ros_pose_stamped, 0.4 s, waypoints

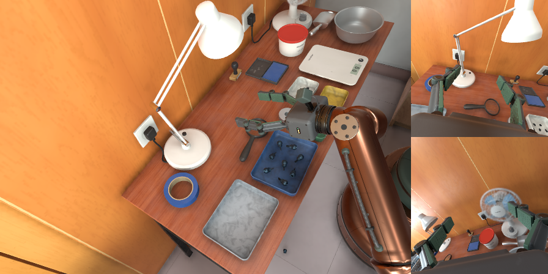R 506 -361 357, 96 26 -7, 22 -92 -31, 138. L 561 357 256, 95 -1 -32, -4 -100 -7, 100. Camera 308 780 837, 44 -40 -81, -81 -56 -16
right_pose: {position: {x: 0.5063, y: -0.3605, z: 0.3570}, orientation: {x: -0.732, y: 0.021, z: -0.653, w: 0.194}}
right_gripper: {position: 0.1380}
left_pose: {position: {x: 0.5612, y: 0.3573, z: 0.2556}, orientation: {x: -0.813, y: 0.037, z: -0.581, w: 0.019}}
left_gripper: {position: 0.0997}

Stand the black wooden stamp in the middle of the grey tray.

right_pose: {position: {x: 0.5060, y: -0.3607, z: 0.3571}, orientation: {x: -0.731, y: 0.021, z: -0.654, w: 0.195}}
left_pose: {position: {x: 0.6249, y: 0.2699, z: 0.2204}, orientation: {x: -0.842, y: 0.003, z: -0.539, w: 0.026}}
left_gripper: {position: 0.0880}
